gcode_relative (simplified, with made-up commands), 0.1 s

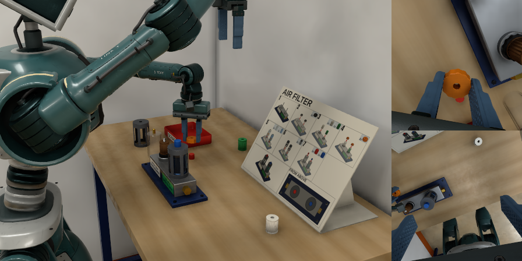R 479 -27 477, 0 0 -100, 0 -100 0, 110. L 442 257 115, -1 -1 -100, -88 48 1, 33. Base. Camera 156 -1096 674, 20 91 -36, 98 -22 -1

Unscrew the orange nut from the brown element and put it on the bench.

T2 G91 G1 X13.6 Y1.9 Z-18.5 A-0.1 B0.0 C-7.7 S0.3
